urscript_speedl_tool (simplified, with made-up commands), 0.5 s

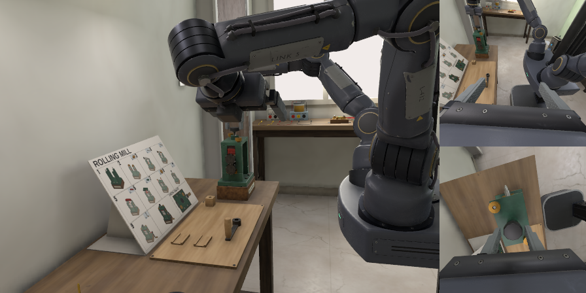R 48 187 1358, 0 100 0, 90 0 -44, 48. L 57 70 657, 39 47 79, 90 -2 -43, 110. Base. Camera 459, -1 19 98, 100 5 0

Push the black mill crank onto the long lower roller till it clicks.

right: speedl(in_tool([-0.034, 0.018, -0.075, -0.02, -0.07, -0.39]), a=5)
right: rq_move(164)
left: speedl(in_tool([0.000, 0.000, 0.000, 0.00, 0.00, 0.00]), a=5)
left: rq_move(0)
set_base([0.000, 0.000, 0.000])
